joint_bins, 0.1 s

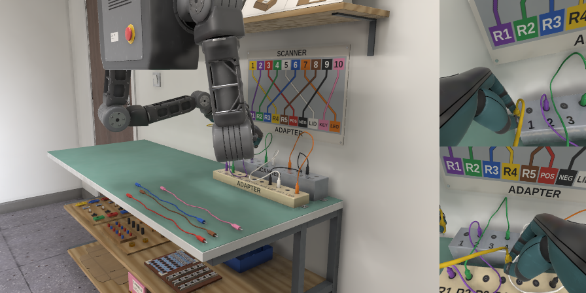R joints 0 12 -48 111 -17 -63 76, 415 51 156, 12 45 -89, 98 -22 2, 0, tips 15 36 124, 16 58 126, 7 45 64, -10 43 56. L joints -11 13 -6 115 9 -59 34, 484 215 156, 14 -32 -94, -96 -28 -5, 0, tips 15 -37 125, 16 -59 126, 6 -44 66, -10 -42 58. Torso joints 526. Base. Camera -510 -971 444, 60 77 -20, 79 -61 0

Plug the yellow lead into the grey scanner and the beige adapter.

132 130 125 117 129 140 140 0 128 128 128 128 128 128 128 128 128 128 129 127 134 129 127 116 138 137 133 0 128 127 128 128 129 128 128 128 128 128 128 128 128 128 128 128
